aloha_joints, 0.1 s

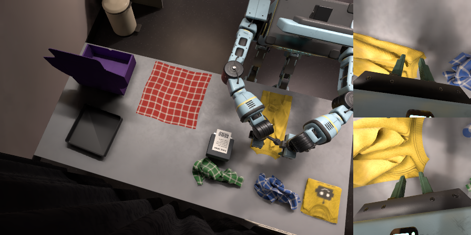R joints 127 11 -90 55 -84 88 -47, 656 -69 851, 0 11 -99, 100 2 0, 35. L joints 125 6 -83 48 89 -93 -47, 664 66 853, -1 -6 -100, 100 2 -1, 36. Torso joints 293. Base. Camera 1022 -335 2142, -28 -12 -95, -29 96 -4
[2.176, 0.113, -1.449, 0.843, 1.545, -1.629, -0.824, 0.32, 2.222, 0.185, -1.572, 0.958, -1.458, 1.532, -0.816, 0.32, 0.293, 0.000, 0.000, 0.000]

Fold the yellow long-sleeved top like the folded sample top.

[2.157, 0.105, -1.456, 0.831, 1.531, -1.616, -0.829, 0.32, 2.208, 0.176, -1.586, 0.947, -1.473, 1.523, -0.819, 0.32, 0.293, 0.000, 0.000, 0.000]
